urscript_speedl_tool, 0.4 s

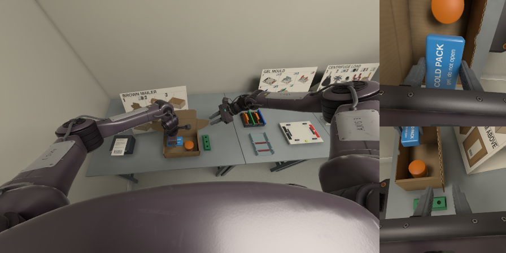R 133 631 434, -72 69 -5, -7 0 100, 32. L -93 700 330, 0 100 0, 7 0 -100, 54. Base. Camera 828, 0 85 53, 100 0 0

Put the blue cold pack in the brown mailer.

speedl(in_tool([0.003, 0.000, 0.004, 0.00, 0.00, 0.00]), a=5) # right
rq_move(182) # right
speedl(in_tool([-0.007, -0.002, 0.004, 0.00, 0.00, 0.00]), a=5) # left
rq_move(138) # left
set_base([0.000, 0.000, 0.000])
